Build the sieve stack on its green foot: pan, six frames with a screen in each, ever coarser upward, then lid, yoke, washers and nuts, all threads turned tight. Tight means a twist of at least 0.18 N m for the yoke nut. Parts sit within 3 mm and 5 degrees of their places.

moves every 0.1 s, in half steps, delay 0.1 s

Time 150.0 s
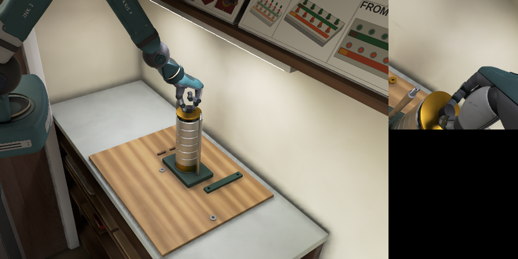C535 R500666512500600500591500542007t515530624i516561625m507545563e430541475

R500514500
R500512498
hold
R500502500
hold
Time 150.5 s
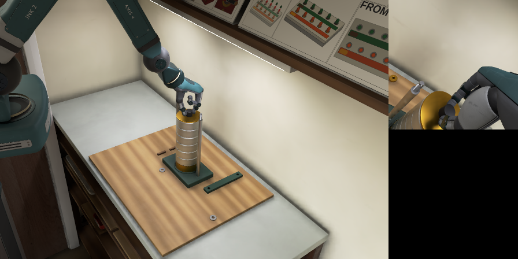C535 R500669512500600500591500542007t515530624i516561625m507545563e432542476

hold
Rt502514496i501487496
Rt501505499i501496499
Rt500499500i500501500
Rt500497500i501503500
Rt500495500i500504500
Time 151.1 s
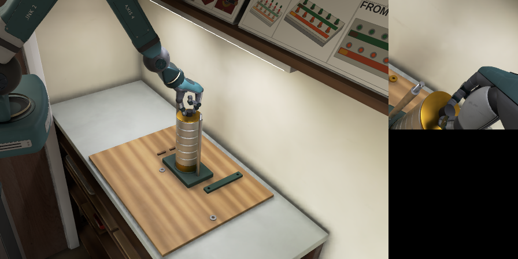C535 R500669512500600500591500542010t515529624i516564625m507545563e432542476

Rt500490500i500511500m500499505
Rt500492500i499509500m499500506
Rt500495500m499500506
Rm499500506
Rm500499505
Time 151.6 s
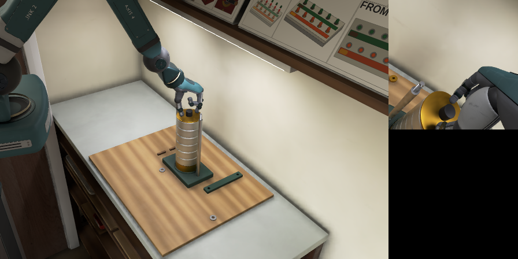C535 R500669512500600500591500542024t515520624i515574625m506544570e432542476

R500498498m500500502
R502482496500500500500m500500502
R507466491498500500500
R519466474494502501500
R535480456492502501500
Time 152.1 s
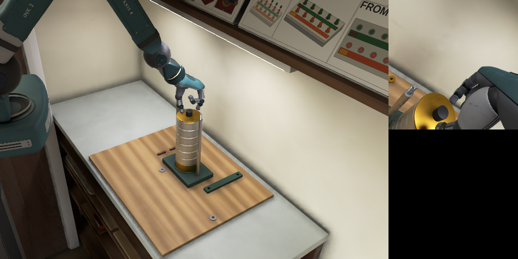C535 R502663509500600498591501542024t515520624i515574625m506543574e429540474

R543500442490502503500
R543516438490504503500
R537532439490502503500
R529546440488500503500
R524568447488496503500
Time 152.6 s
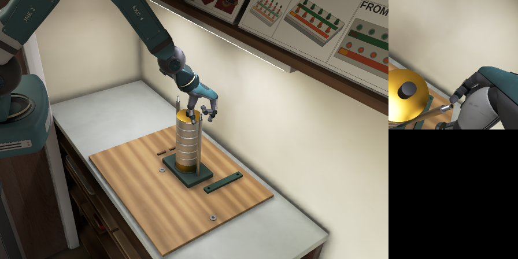C535 R512669494496599489591508540024t515520624i515574625m506543574e437544469

R519588455487492506500
R512600462487488506500
R507602471487484506500
R501604478487482506500
R498604484488482503500
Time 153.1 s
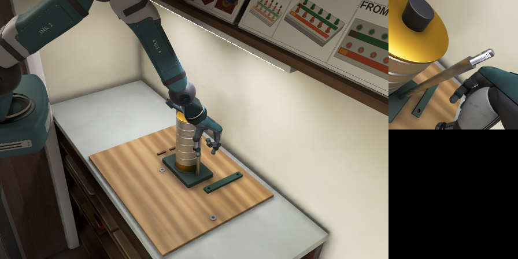C535 R514695484493597476585518549024t515520624i515574625m506543574e453561470

R497604490490484503500
R497596492492486503500
R497578494494488501500
R498556498
R498530500500498500500
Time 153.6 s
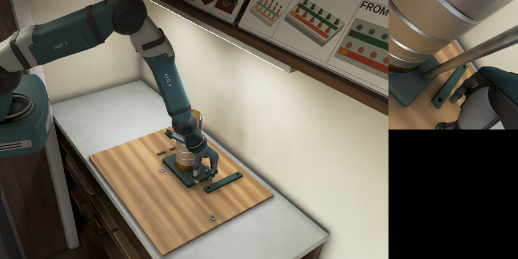C535 R514718482494595469579524557024t515520624i515574625m506543574e462579471

hold
hold
hold
R500508500
R500518502
R500524502
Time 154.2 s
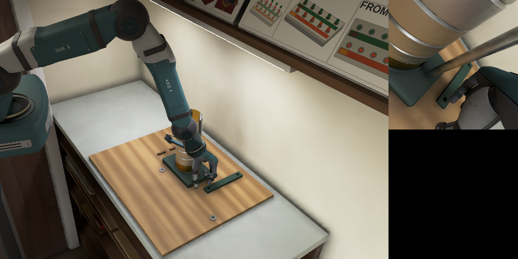C535 R514721482494595469579524557024t515520624i515574625m506543574e463582472

R500522500
R498516498
R500508500
hold
hold
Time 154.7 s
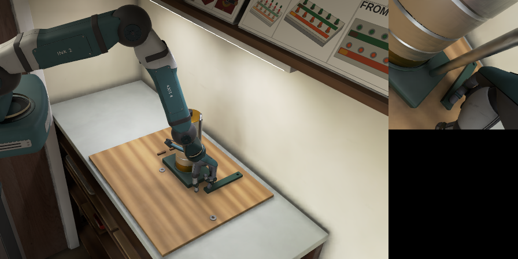C535 R514724483494595469579523557023t515520624i515573625m506543574e464585472

R496504497
R489504491i500502501
R478504483500502500500
R467504474
R456506465498504502500
R449508460498506504500
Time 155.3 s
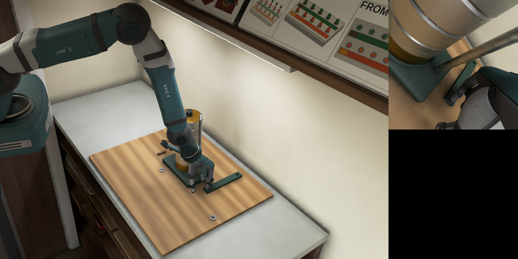C535 R509723480495595469580522556026t515520624i514579626m506543574e463582470

R447508458498506504500i501493500
R445508458498506504500i501491499
R445508458498506504500i502490499
R447508458498508504500i502489499
R447506460498508504500
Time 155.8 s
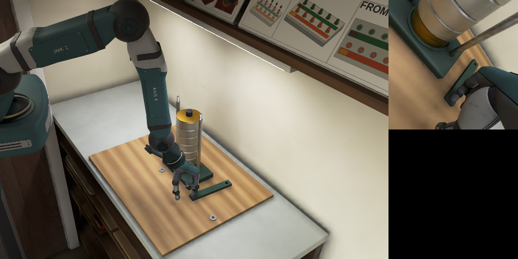C535 R496724471494595470583522552025t515520624i514577625m506543574e463580466

R447506460498506504500i501491499
R447504460498508504500
R445504462
R445502476i501497500
R443502493
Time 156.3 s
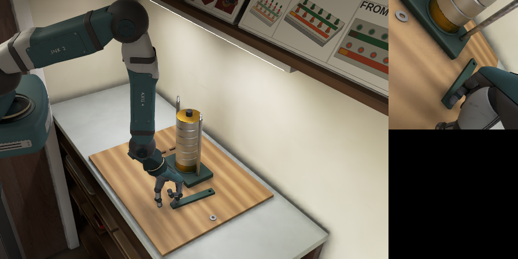C535 R483724462491595470585523547022t515520624i515570625m506543574e463579461

R442502505500496502500i500500501
R441502513500494502500
R442502519500492502500i500501500
R440504523500488502500
R443504529500486502500i501501500
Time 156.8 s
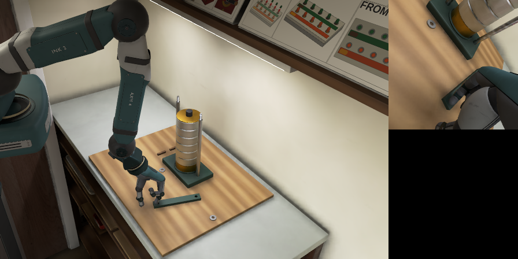C535 R468724465492595470583523551022t515520624i515571625m506543574e463579466

R447504530500486502500
R448504534500484502500i500502500
R450504538500482502500
R453504542500480502500i501502500
R457504545500480502500i501502501
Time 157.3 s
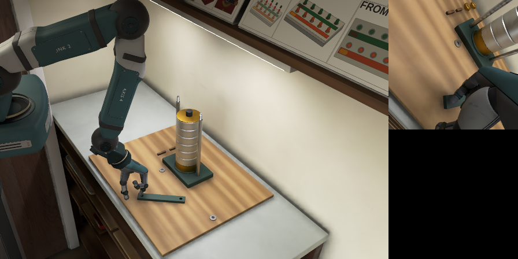C535 R456724474497595469575523562023t515520624i515572625m506543574e461582478

R463504545500480502500i501503501
R467504546500478502500
R471504548500478502500i501504501
R473502547500480502500
R477502547500480502500
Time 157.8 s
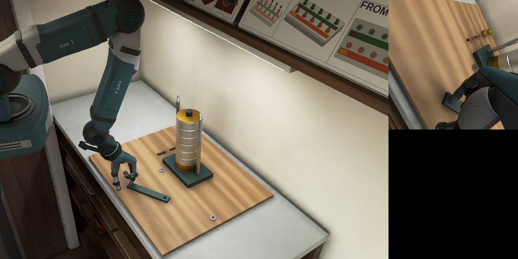C535 R448724485503595469562523575023t515520624i516573626m506543574e456583492

R480502549500480502500
R482504554500480502500i500504500
R485504558500480502500
R489502562500480500500
R491502563500480500500i500507501
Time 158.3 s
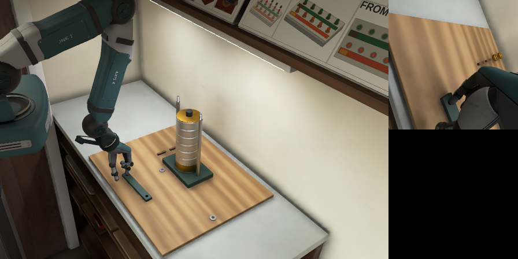C535 R444724498508595469548523584022t515520624i515571625m506543574e448582504

R495502559500484500500i500507501
R498502551500488502500i500508501
R500502532500492502500i500509501
hold
Ri500510501
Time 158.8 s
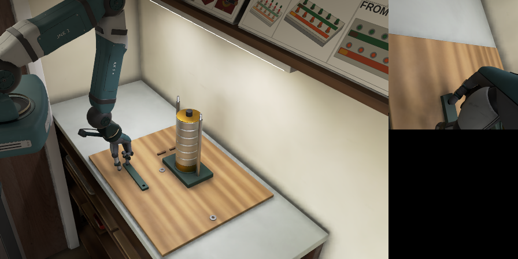C535 R443724509511595470538524589022t515520624i515571625m506543574e442580509

hold
Ri499510501
R498504502i499511501
R491504493500500500500
R484502482i500511501
R477504477
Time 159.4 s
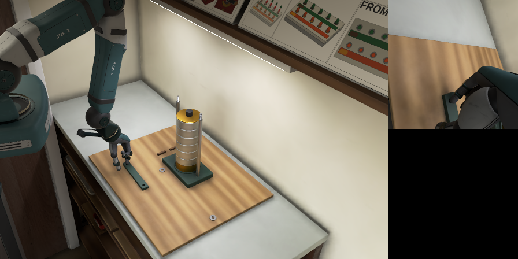C535 R442724507511595471539523589026t515520624i514579626m506543574e443580509

R475504479
R480506484i503499500
R489506493i503494500
Ri504491500
Ri504488500
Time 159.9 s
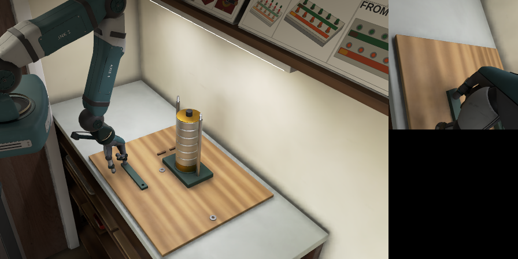C535 R439724505512595472539522589029t515520624i513585625m506543574e443582510

Ri504487500
Ri504486500
Ri503486500
Ri503486499
R497504492i502487499
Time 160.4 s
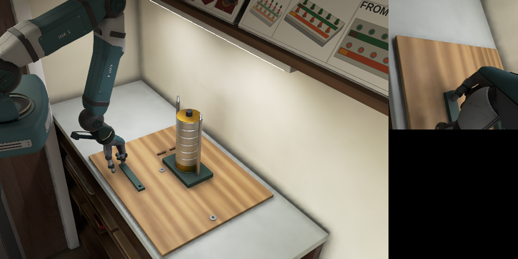C535 R439724505512595472539522590025t515520624i516575626m506543574e442582510

hold
hold
Ri500498499
R502498498i500499499
R502486496i499501500
R500480498i498505501
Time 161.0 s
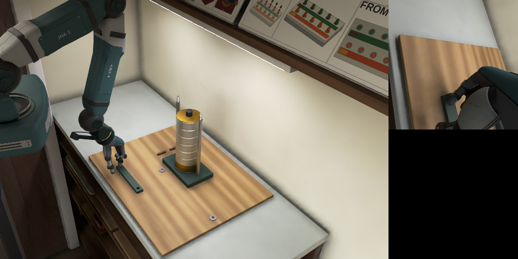C535 R438724504511595470538523589020t515520624i517566624m506543574e442581509

Ri498506501
Ri499505500
hold
hold
R507496493502510502500
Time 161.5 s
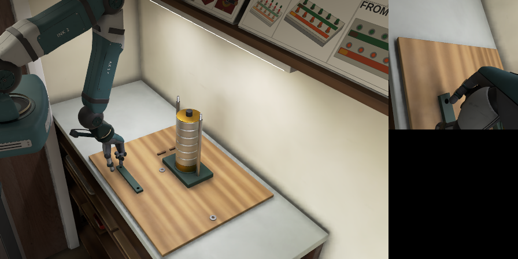C535 R438722504511595470538524589023t515520624i515573625m506543574e442579509

R514492486504518503500
R521488477505526505500
R525488473505530505500
R525488471507534505500
R525488471507534505500
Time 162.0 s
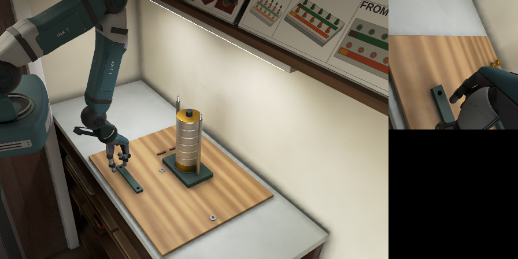C535 R443719500501596473555522580023t515520624i515573625m506543574e447576501

R526490469506534503500
R528490468506532503500
R526490469506534503500
R526490469507534505500
R526492469506534503500
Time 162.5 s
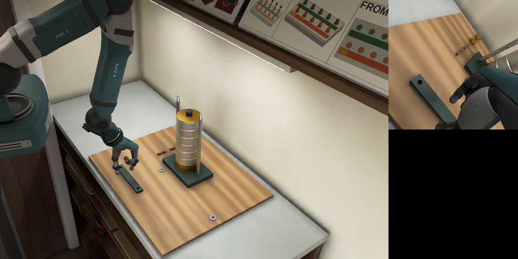C535 R449716492490598481577520561023t515520624i515573625m506543574e452573490

R526494469508532503500
R524500469506530503500
R523508471506528503500
R517516478506522501500
R510520485504514500500
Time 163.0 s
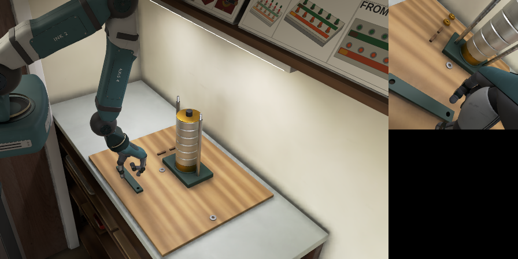C535 R455717486483598492591519538023t515520624i515573625m506543574e456574482

R505514491
R504504498500502500500
hold
hold
R493498509500492496500
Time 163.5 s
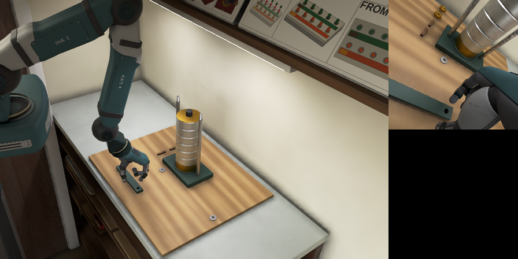C535 R456719484482598493592519534023t515520624i515573625m506543574e458576481

R488494522501484490500
R481492530502480486500
R478494535502476482500
R478498537504474481500
R480504537504476483500
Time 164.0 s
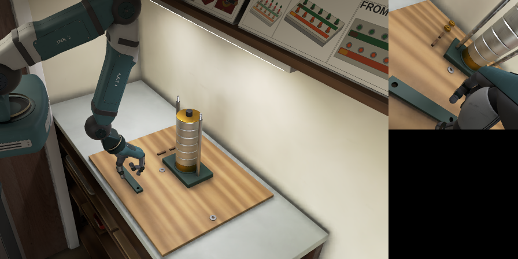C535 R452717491495600492587508549023t515520624i515573625m506543574e455579490

R485516526503484488500
R490524517501490492500
R495516509
R498506504
R498500502500500500500
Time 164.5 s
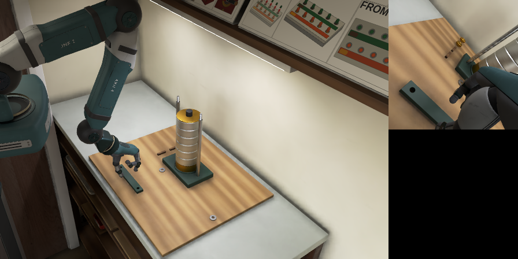C535 R450721496504600494581500559023t515520624i515573625m506543574e455586496

hold
R500500500
R500506500
R500512500502500500500
R500520502
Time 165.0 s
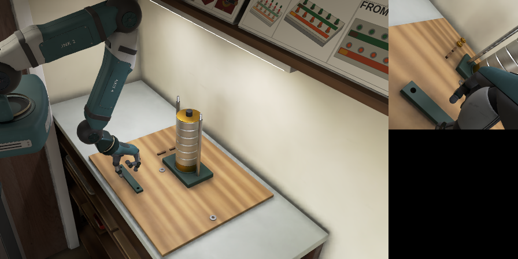C535 R450722496504600494581500559023t515520624i515573625m506543574e455587496

R500526500
R500526500500500500500
R500518500
R500508500
hold
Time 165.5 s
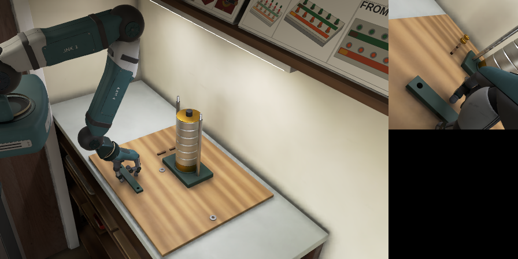C535 R450727496504600495581500559023t515520624i515573625m506543574e456593497

hold
Rt500506500i500495500
Rt500512500i500489500
hold
Rt500502500i500497500
Rt501507498i501491498m500500498
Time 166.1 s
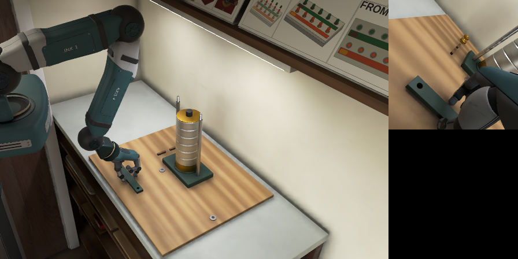C535 R450727496504600495581500559012t515529624i515568626m506543574e456593497

Rt501512496i502486496m500500497
R500498498t502517495i503481494m500500497
R504476500t501514496m500500497
R510450503t501514496i502485495m500500497
R527424509500502500500m500500497
